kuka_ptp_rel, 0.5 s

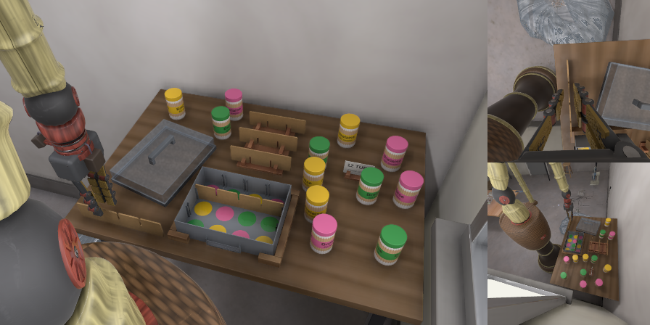R joints -58 25 41 104 0 10 127, 257 370 76, 0 0 -100, 93 36 0, 22. Torso joints 350. Base. Camera 46 -237 766, 52 45 -72, 63 -78 -4

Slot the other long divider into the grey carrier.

PTP_REL {A1 0.04, A2 2.64, A3 0.91, A4 -1.81, A5 0.03, A6 -1.60, A7 -0.11}
GRIP(0.0)
